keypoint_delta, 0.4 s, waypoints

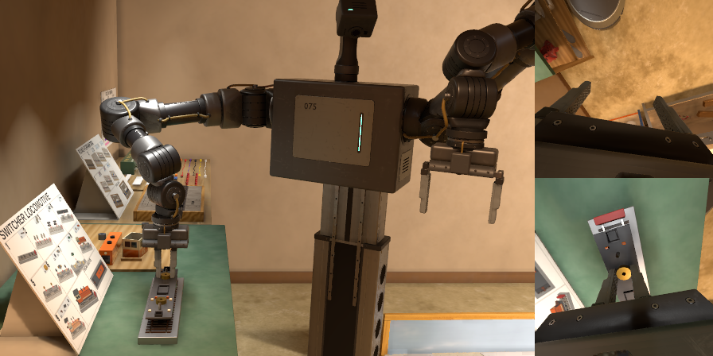R -235 534 1315, 0 100 0, 100 0 7, 24. L 362 256 981, 0 100 0, 89 0 -45, 110. Base. Camera 605, 1 21 98, 100 -4 0

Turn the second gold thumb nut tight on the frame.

R500500500495500535505500464 L500500500 B500500500
